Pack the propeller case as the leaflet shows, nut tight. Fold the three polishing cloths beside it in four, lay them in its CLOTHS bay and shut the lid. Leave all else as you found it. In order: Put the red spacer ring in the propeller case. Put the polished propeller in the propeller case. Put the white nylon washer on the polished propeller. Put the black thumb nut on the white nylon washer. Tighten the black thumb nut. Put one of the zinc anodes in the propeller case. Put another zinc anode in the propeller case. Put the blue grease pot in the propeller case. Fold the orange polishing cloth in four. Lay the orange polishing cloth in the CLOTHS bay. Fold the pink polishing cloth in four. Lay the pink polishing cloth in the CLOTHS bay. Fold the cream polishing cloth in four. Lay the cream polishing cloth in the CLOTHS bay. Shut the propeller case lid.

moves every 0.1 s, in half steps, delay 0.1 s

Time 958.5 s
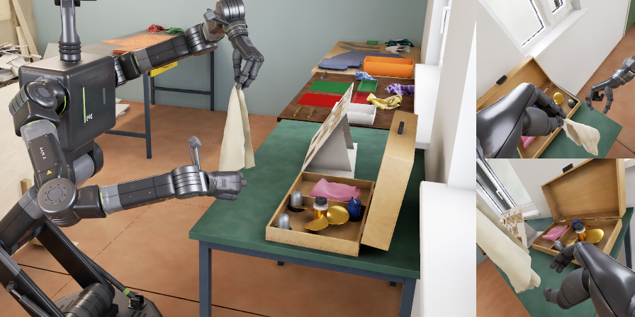C521 R494651591495546589600500506035t515522625i523572625m506572625r490540566l479539560e395645539 L503590622482598487426495567000t516457625i526450626m508451626r490457556l478458551e469572714

R491488499502514499500 L502498499500484500500
R490488497502514499500 L502496499500484500500
R491486499502514499500 L501496497500484500500
R491488499502514499500 L499496498501482502500
R489488500502514499500 L499498498501482502500
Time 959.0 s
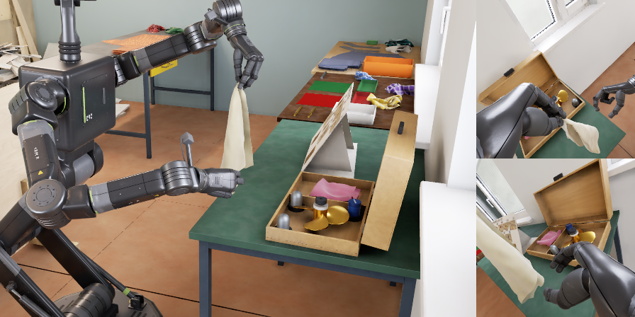C521 R492649590505545589600500495035t515522625i523572625m506572625r490540566l479539560e390644536 L504590621484598485418495556000t516457625i526450626m508451626r490457556l478458551e468570712

R489488500502514499500 L502498499503482501500
R490488502504514499500 L502498499502484499500
R490488502504512499500 L501496497500484500500
R490488502502512499500 L501496497500484500500
R489488500502514499500 L502498499501482502500
